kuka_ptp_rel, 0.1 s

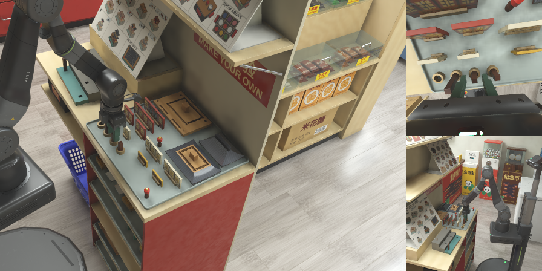R joints 3 34 109 -1 37 10, 434 -84 51, 0 -1 -100, -21 -98 1, 37. Torso joints 487. Base. Camera -240 -1009 1179, 57 44 -69, 70 -70 12

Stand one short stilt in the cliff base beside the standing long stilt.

PTP_REL {A1 -0.05, A2 0.14, A3 0.07, A4 -0.01, A5 -0.22, A6 0.06}
